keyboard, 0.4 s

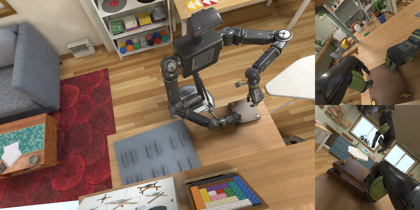R 386 1326 462, 57 80 21, 75 -61 27, 0, tips 21 44 80, 17 51 125, 6 44 74, -10 40 67, -22 38 60. L 452 1207 512, 0 100 -1, -36 1 93, 11, tips 15 -28 124, 15 -64 126, 6 -43 74, -10 -40 66, -22 -39 59. Base. Camera 2226, -12 91 40, 99 14 0

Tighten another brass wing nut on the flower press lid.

L> d39 f24 s25 q30 x1
